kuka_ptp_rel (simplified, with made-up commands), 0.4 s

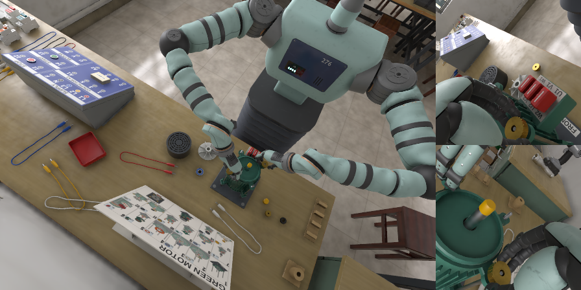R joints 76 50 -78 101 99 -51 8, 466 -48 974, 0 -2 -100, 33 94 -2, 24, tips 14 21 104, 20 58 105, 5 58 105. L joints 75 55 -81 116 106 -51 -10, 370 51 973, 1 2 -100, 6 100 2, 23, tips 13 -22 104, 21 -57 105, 5 -57 104. Torso joints 315. Base. Camera 748 -48 1659, -45 -11 -89, -51 85 15

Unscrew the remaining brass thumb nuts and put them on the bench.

R: PTP_REL {A1 0.67, A2 -2.97, A3 -1.82, A4 10.90, A5 -30.39, A6 -23.43, A7 75.80}
R: GRIP(24.9)
R: SET_thumb({thumb_x -1.2, thumb_y -1.0, thumb_z 0.3})
L: PTP_REL {A1 1.35, A2 -11.06, A3 3.29, A4 -17.07, A5 31.07, A6 -32.03, A7 -39.22}
L: GRIP(22.3)
